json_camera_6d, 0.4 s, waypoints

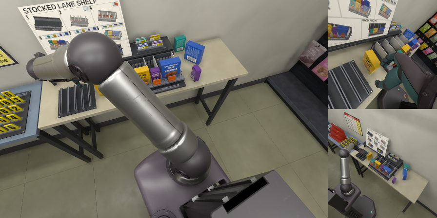R -370 -128 746, -12 42 90, 68 -63 38, 51, tips 15 14 125, 23 79 126, 6 80 126, -10 40 66, -22 39 60. Base. Camera 694, 0 -51 -86
{"arm": {"position": [-0.370, -0.128, 0.746], "rotation": [-0.724, -0.659, 0.207, 0.679, -0.626, 0.382], "gripper": 0.051, "thumb": [0.015, 0.014, 0.125], "index": [0.023, 0.079, 0.126], "middle": [0.006, 0.080, 0.126], "ring": [-0.010, 0.040, 0.066], "little": [-0.022, 0.039, 0.060]}, "base": [0.000, 0.000, 0.000]}

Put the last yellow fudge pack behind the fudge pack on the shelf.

{"arm": {"position": [-0.362, -0.179, 0.793], "rotation": [-0.269, -0.923, 0.275, 0.960, -0.236, 0.147], "gripper": 0.051, "thumb": [0.015, 0.014, 0.125], "index": [0.023, 0.079, 0.126], "middle": [0.006, 0.080, 0.126], "ring": [-0.010, 0.041, 0.066], "little": [-0.021, 0.039, 0.060]}, "base": [0.000, 0.000, 0.000]}
